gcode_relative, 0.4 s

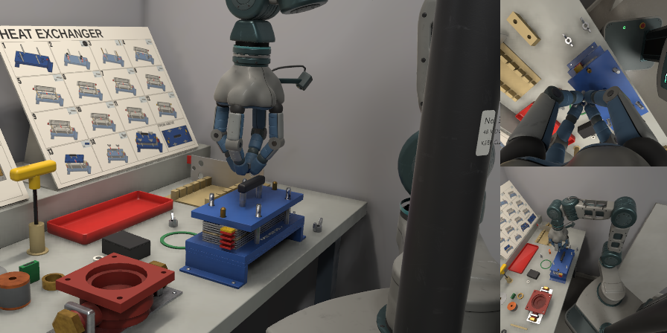R 446 71 132, 0 0 -100, -64 77 0, 11, tips 0 -14 157, 15 0 158, 0 16 157, -15 0 158. Base. Camera -356 491 369, 85 -45 -26, -46 -89 5

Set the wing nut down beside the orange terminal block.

G91 G1 X5.4 Y1.7 Z5.0 A0.0 B0.0 C-1.7 S0.0
